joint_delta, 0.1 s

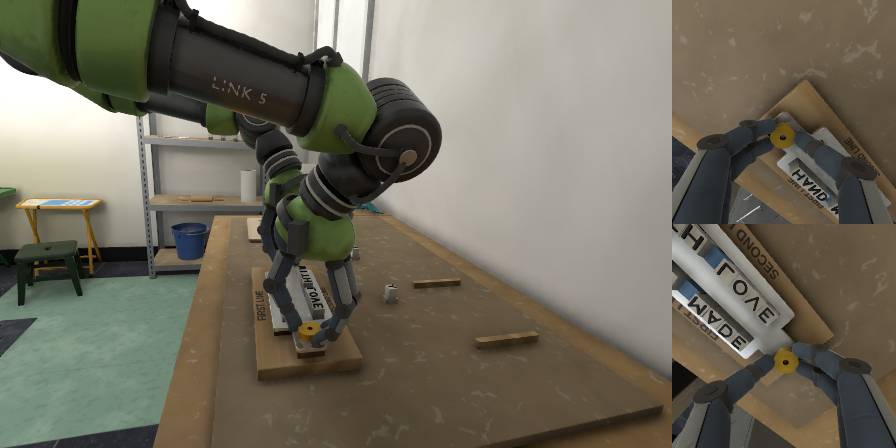R joints -6 11 67 28 -107 45, 458 -133 861, 0 0 -100, 79 -61 0, 20, tips 0 -19 145, 12 17 146, -12 19 146. L joints -13 -4 85 28 -50 132, 462 92 861, 0 1 -100, 67 -74 -1, 19, tips 0 19 145, 12 -17 146, -12 -18 146. Torso joints 814. Base. Camera 379 -472 1080, 28 92 -27, 96 -27 7

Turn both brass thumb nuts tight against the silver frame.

R528445571604645753484t500505498i500498499m500496499 L540547449618294155485t500490497i500505498m500508498 B500500500
